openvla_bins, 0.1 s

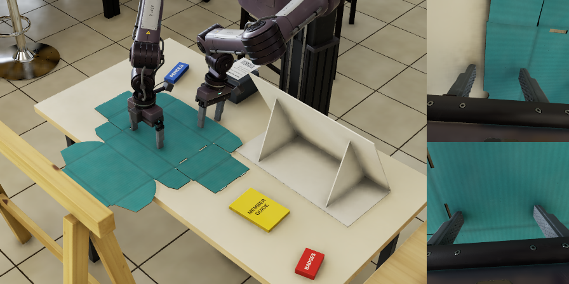R -202 -20 1922, -1 77 64, 71 46 -54, 109. L -12 -68 1969, -15 84 52, -68 30 -67, 66. Base. Camera 1240, 0 -76 -65

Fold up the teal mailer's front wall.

128 128 128 128 128 128 255 126 128 125 120 123 134 139 128 128 128
